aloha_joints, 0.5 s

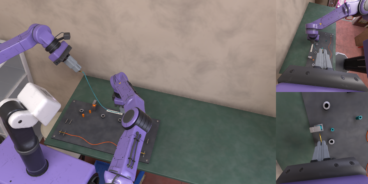R joints 106 -1 48 52 100 87 100, 615 -49 52, 0 -9 -100, -99 -11 1, 2. L joints 128 52 74 90 120 86 -72, 521 133 362, 8 -70 -71, -99 -11 0, 2. Torso joints 639. Base. Camera -241 -426 1196, 65 23 -73, 37 -93 4
[2.236, 0.900, 1.287, 1.573, 2.097, 1.500, -1.250, 0.02, 1.843, -0.018, 0.846, 0.915, 1.749, 1.519, 1.738, 0.03, 0.639, 0.000, 0.000, 0.000]

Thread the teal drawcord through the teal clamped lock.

[2.234, 0.898, 1.288, 1.574, 2.098, 1.493, -1.247, 0.00, 1.841, -0.016, 0.845, 0.914, 1.747, 1.516, 1.737, 0.00, 0.639, 0.000, 0.000, 0.000]
